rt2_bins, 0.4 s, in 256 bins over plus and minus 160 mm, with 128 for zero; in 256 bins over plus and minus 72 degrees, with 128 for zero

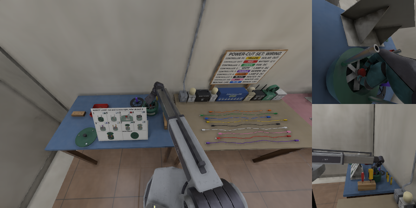R 648 425 85, 18 7 -98, -81 58 -11, 4, tips 15 30 122, 16 65 122, 7 33 79, -8 29 71, -17 30 62. Base. Camera 29 192 893, 62 17 -77, 27 -96 0

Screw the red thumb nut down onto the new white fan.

0 128 128 128 128 128 49 255 128 128 128 128 128 128 128 127 125 128 127 125 128 128 126 128 128 128
